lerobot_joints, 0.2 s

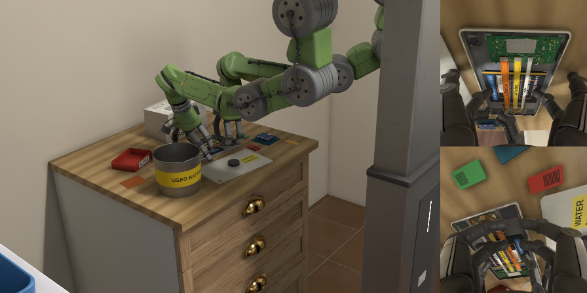R joints -35 -6 54 53 40 -117 -82, 459 70 914, 9 7 -99, -91 42 -5, 16, tips 19 -16 130, 18 16 131, -18 16 131, -18 -16 131. L joints 3 -5 57 45 59 -125 -144, 513 152 912, -5 -26 -96, 99 -13 -1, 126, tips 19 90 138, 18 -90 139, -18 -43 146, -18 41 145. Torso joints 805. Base. Camera -631 1231 1628, 63 -65 -41, -74 -67 -6
{"right_j1.pos": -34.7, "right_j2.pos": -6.0, "right_j3.pos": 54.2, "right_j4.pos": 53.1, "right_j5.pos": 39.6, "right_j6.pos": -116.6, "right_j7.pos": -81.6, "right_grip.pos": 13, "right_thumb_x.pos": 18.5, "right_thumb_y.pos": -16.3, "right_thumb_z.pos": 130.1, "right_index_x.pos": 18.4, "right_index_y.pos": 15.9, "right_index_z.pos": 130.6, "right_middle_x.pos": -18.4, "right_middle_y.pos": 16.0, "right_middle_z.pos": 130.5, "right_ring_x.pos": -18.4, "right_ring_y.pos": -15.8, "right_ring_z.pos": 130.8, "left_j1.pos": 2.7, "left_j2.pos": -4.9, "left_j3.pos": 57.2, "left_j4.pos": 45.0, "left_j5.pos": 59.4, "left_j6.pos": -125.3, "left_j7.pos": -143.8, "left_grip.pos": 100, "left_thumb_x.pos": 18.6, "left_thumb_y.pos": 89.6, "left_thumb_z.pos": 138.1, "left_index_x.pos": 18.4, "left_index_y.pos": -89.7, "left_index_z.pos": 139.0, "left_middle_x.pos": -18.4, "left_middle_y.pos": -43.1, "left_middle_z.pos": 146.3, "left_ring_x.pos": -18.4, "left_ring_y.pos": 41.2, "left_ring_z.pos": 145.1, "t1.pos": 804.6, "forward.pos": 0.0, "left.pos": 0.0, "turn_left.pos": 0.0}

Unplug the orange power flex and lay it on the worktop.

{"right_j1.pos": -34.9, "right_j2.pos": -0.2, "right_j3.pos": 49.7, "right_j4.pos": 50.9, "right_j5.pos": 38.3, "right_j6.pos": -113.4, "right_j7.pos": -92.1, "right_grip.pos": 13, "right_thumb_x.pos": 18.5, "right_thumb_y.pos": -16.9, "right_thumb_z.pos": 130.8, "right_index_x.pos": 18.4, "right_index_y.pos": 15.4, "right_index_z.pos": 130.6, "right_middle_x.pos": -18.4, "right_middle_y.pos": 15.4, "right_middle_z.pos": 130.6, "right_ring_x.pos": -18.4, "right_ring_y.pos": -15.5, "right_ring_z.pos": 130.5, "left_j1.pos": 2.2, "left_j2.pos": -5.6, "left_j3.pos": 55.0, "left_j4.pos": 47.0, "left_j5.pos": 56.5, "left_j6.pos": -121.6, "left_j7.pos": -146.2, "left_grip.pos": 100, "left_thumb_x.pos": 18.6, "left_thumb_y.pos": 89.6, "left_thumb_z.pos": 138.2, "left_index_x.pos": 18.4, "left_index_y.pos": -89.6, "left_index_z.pos": 139.3, "left_middle_x.pos": -18.4, "left_middle_y.pos": -18.1, "left_middle_z.pos": 142.3, "left_ring_x.pos": -18.4, "left_ring_y.pos": 39.5, "left_ring_z.pos": 145.7, "t1.pos": 803.6, "forward.pos": 0.1, "left.pos": -0.1, "turn_left.pos": 0.0}
